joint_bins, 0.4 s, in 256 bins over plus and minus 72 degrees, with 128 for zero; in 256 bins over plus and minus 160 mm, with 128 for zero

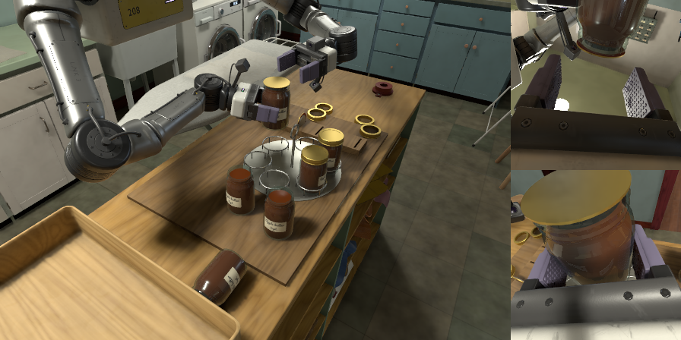R joints 45 26 -92 120 -36 -70 -95, 440 30 232, 90 42 -15, 42 -91 0, 71. L joints 50 43 -62 99 141 -63 98, 455 84 318, -34 -93 -15, 94 -34 -1, 73. Torso joints 601. Base. Camera 837 -653 658, -43 65 -62, 83 56 0

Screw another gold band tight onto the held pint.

128 128 128 128 128 128 128 160 132 143 120 132 108 122 131 223 128 128 128 128
